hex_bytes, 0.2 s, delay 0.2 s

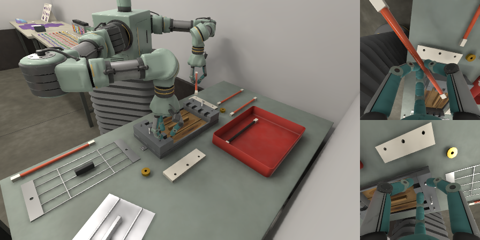R -39 414 510, 0 100 0, -100 0 9, 32, tips 0 -24 147, 21 12 147, -21 12 146. L 96 411 950, -1 100 0, 100 1 -8, 5, tips 0 18 146, 5 -4 145, -6 -4 145. Base. Camera 525, 2 58 82, 100 -3 0

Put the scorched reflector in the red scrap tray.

6807EA86D7FF803997C42800800800800800800800800800800800800800800800FB8800800800800800800800800800800800800
